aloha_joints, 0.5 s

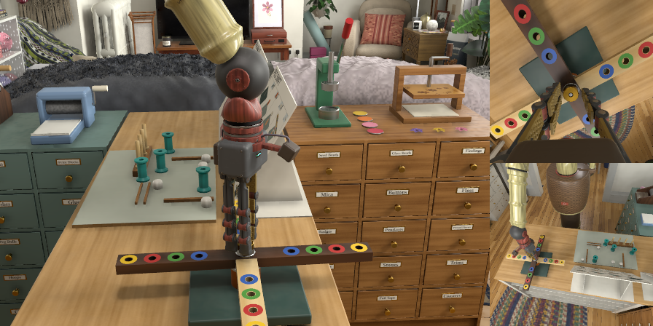R joints 12 50 31 67 0 33 -166, 683 -132 118, 0 0 -100, 44 90 0, 39. Torso joints 429. Base. Camera 659 -956 574, 3 93 -37, 100 -4 -1
[0.201, 0.866, 0.533, 1.161, 0.001, 0.577, -2.891, 0.29, 0.429, 0.000, 0.000, 0.000]

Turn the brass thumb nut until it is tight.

[0.201, 0.881, 0.498, 1.186, 0.001, 0.571, -2.889, 0.12, 0.429, 0.000, 0.000, 0.000]
